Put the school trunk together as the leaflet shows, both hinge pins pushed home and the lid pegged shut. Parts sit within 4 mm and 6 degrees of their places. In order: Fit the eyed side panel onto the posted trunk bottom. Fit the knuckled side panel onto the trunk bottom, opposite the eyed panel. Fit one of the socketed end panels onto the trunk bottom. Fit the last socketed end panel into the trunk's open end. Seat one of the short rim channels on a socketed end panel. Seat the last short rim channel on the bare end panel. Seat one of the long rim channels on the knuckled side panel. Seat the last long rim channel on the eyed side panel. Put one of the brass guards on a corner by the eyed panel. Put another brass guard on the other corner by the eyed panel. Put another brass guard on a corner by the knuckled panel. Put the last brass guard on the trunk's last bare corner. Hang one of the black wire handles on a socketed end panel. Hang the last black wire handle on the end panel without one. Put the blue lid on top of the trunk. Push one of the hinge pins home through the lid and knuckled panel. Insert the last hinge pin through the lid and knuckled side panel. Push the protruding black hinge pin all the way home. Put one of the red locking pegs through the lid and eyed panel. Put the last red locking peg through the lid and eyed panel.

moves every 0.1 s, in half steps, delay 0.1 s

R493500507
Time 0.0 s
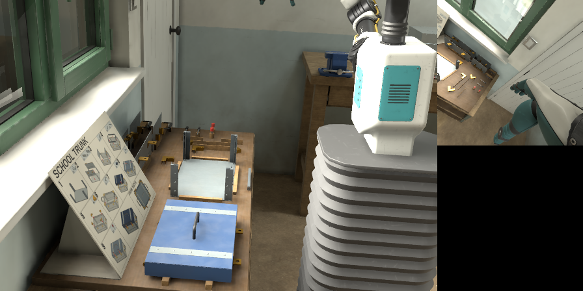C522 R557555744500600501400500507096t515488623i521606624m504606625r487607622l472604602e631561720

R492496497
Ri501500500r500489501l500498501
R503496502i502500500m501500500r500458494l502476507
Rm502500500r502436467l506446496
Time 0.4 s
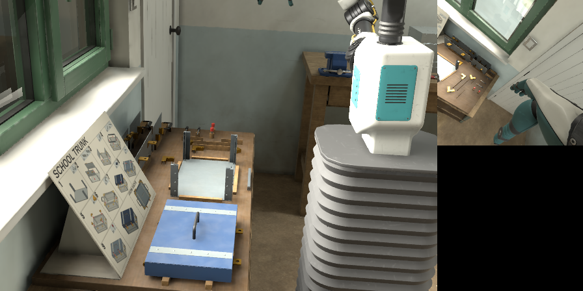C522 R555555743500600501400500506096t515488623i522605624m504606625r487600622l472603603e630562720

Ri502500500m502500500r503449447l507439468
Rr502476456l504462454
Rl502488463
Rl500500483
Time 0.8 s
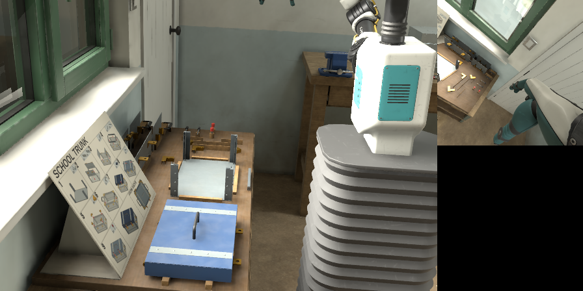C522 R557555744500600501400500507096t515488623i524605624m506606625r490540571l478539565e631562720

Rr500501495l501500494
Rr500500498
R491502506r500500498
R485502505498502499500r500500499
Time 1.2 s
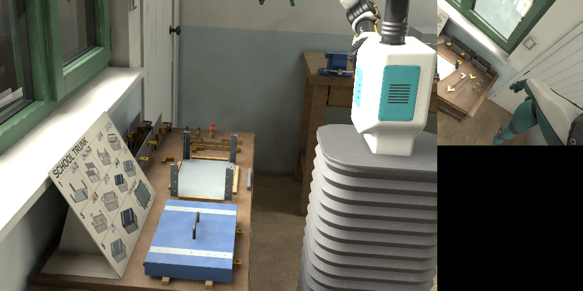C522 R557555744500600501400500507096t515488623i524605624m506606625r490540568l479539560e631562720

R481504504498506499500
R475506506501508498500
R468510506501510498500
R464514506501512498500
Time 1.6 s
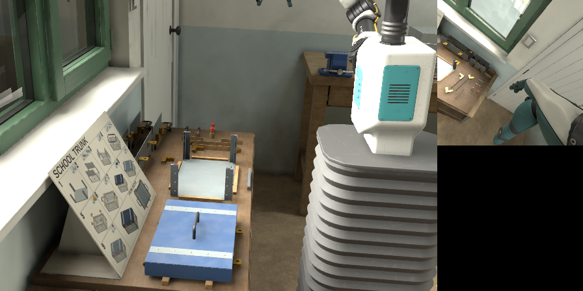C522 R554557744500600501401500510096t515488623i524605624m506606625r490540567l479539559e631561720

R457516504500512500500
R450520504500514500500
R445524506501516498500
R441528503501516498500
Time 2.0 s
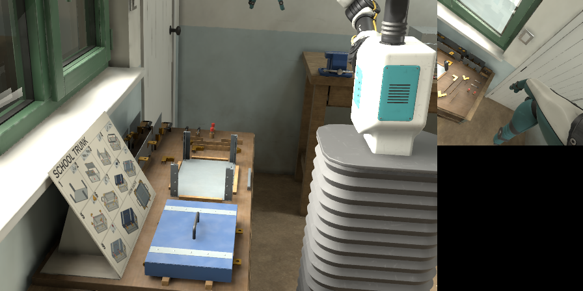C522 R546560745501600501402501519096t515488623i524605624m506606625r490540567l479539559e630558719

R438534501502516501500
R433540501502514501500
R430546499502514501500
R428552495502514501500
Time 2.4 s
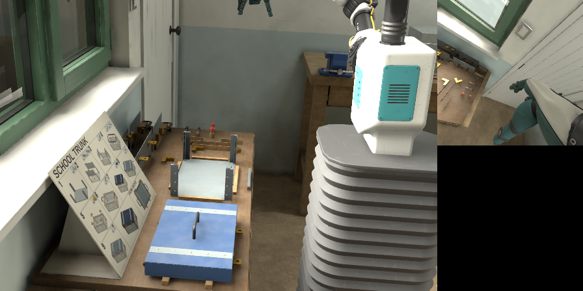C522 R535567744502600502404501529096t515488623i524605624m506606625r490540567l479539559e626553718

R425560491502514501500
R424568486501512503500
R423574483501510503500
R425582477499506502500
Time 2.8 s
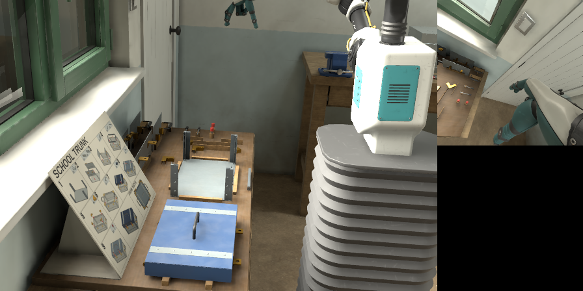C522 R522579741501600503407500538096t515488623i524605624m506606625r490540567l479539559e620549717

R425590472496504502500
R428596465495500504500
R427596459493496507500
R426596452493488512500
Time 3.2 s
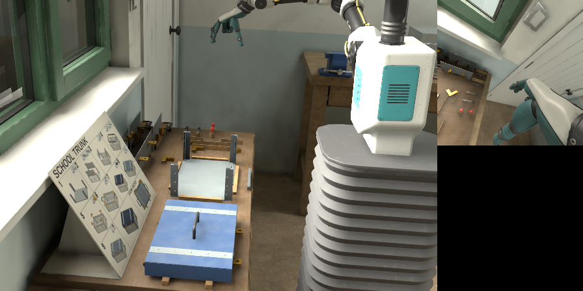C522 R508598734499600500408499539096t515488623i524605624m506606625r490540567l479539559e609545714

R425586446490482515500
R429572444490476520500
R434554447490474524500
R440542449490470527500
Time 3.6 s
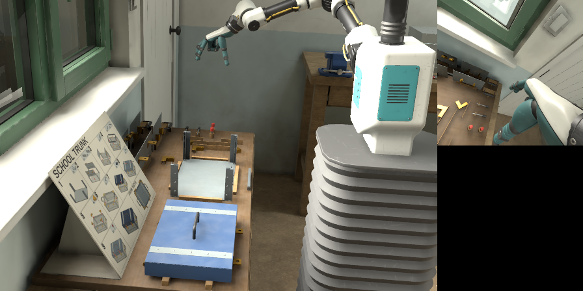C522 R496611724490599495404492528096t515488623i524605624m506606625r490540567l479539559e601544713

R446528450490470527500
R451518453492470528500
R455510455491470530500
R463506458489468529500e492514502
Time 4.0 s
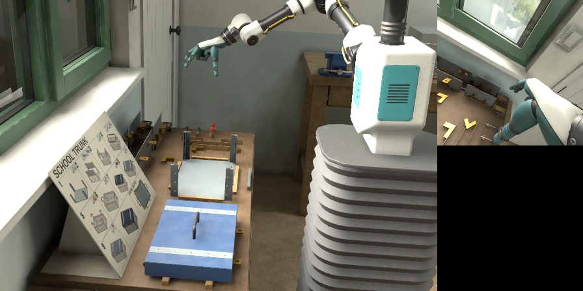C522 R486616712474596486404476511096t515488623i524605624m506606625r490540567l479539559e595546712

R469504459489470526500e489506498
R475500461490472524500
R480500464490474524500
R484498464490476524500
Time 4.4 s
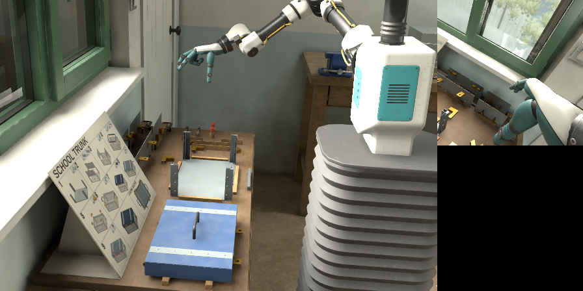C522 R481617700462588473409458493096t515488623i524605624m506606625r490540567l479539559e589549711

R491500466490478520500
R492502467491480518500
R495502471490482515500
R497502475490484515500
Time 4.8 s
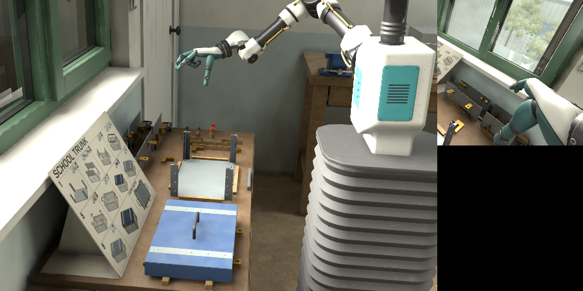C522 R480617693456582463416448484096t515488623i524605624m506606625r490540567l479539559e587550711

R499500478492486514500
R499500483493490512500
R498502487495492508500
R498502492495494504500
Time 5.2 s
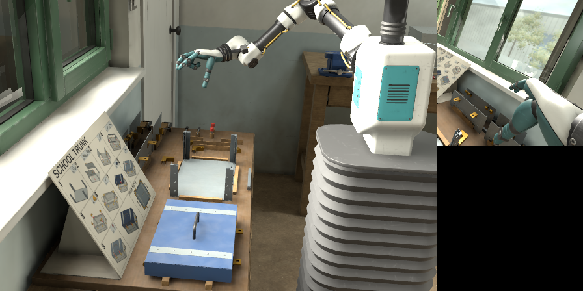C522 R480616687453576456422440480096t515488623i524605624m506606625r490540567l479539559e584551710

R498502496498496503500
hold
R495504504499498502500
hold
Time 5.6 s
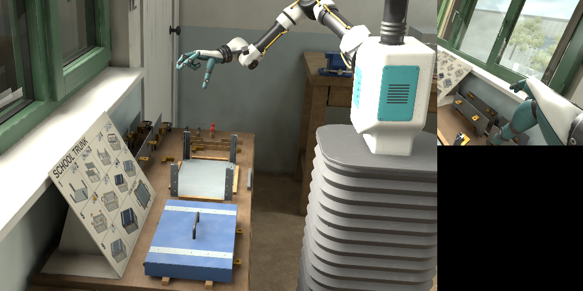C522 R481616686452575453424438479096t515488623i524605624m506606625r490540567l479539559e583551710

hold
hold
hold
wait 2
R496504510
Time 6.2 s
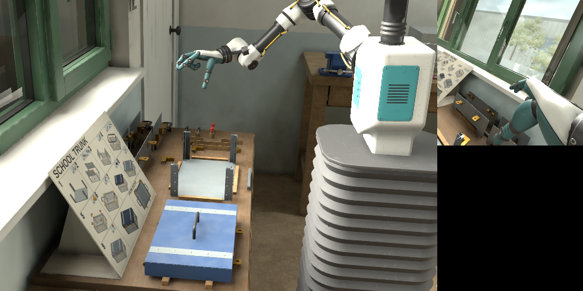C522 R480616686453574453424438479096t515488623i524605624m506606625r490540567l479539559e583552710

R495506511
hold
hold
hold
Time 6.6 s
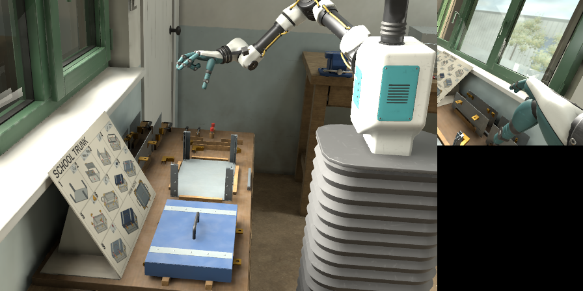C522 R480616687453574453424438479096t515488623i524605624m506606625r490540567l479539559e583552710

hold
R494504506500502500500
R491508504
R488514500503506502500
R483522497505508503500
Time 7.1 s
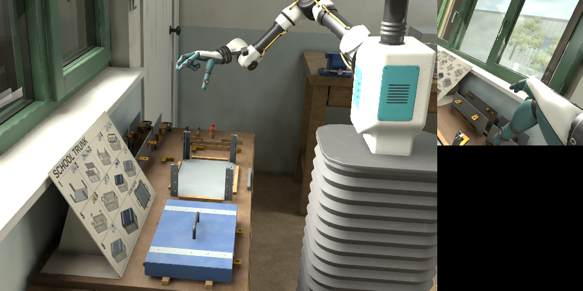C522 R480617686452574454424438479096t515488623i524605624m506606625r490540567l479539559e582552710

R484530495510510504500
R484536495511512502500
R488538497512512500500
R491534499512510500500
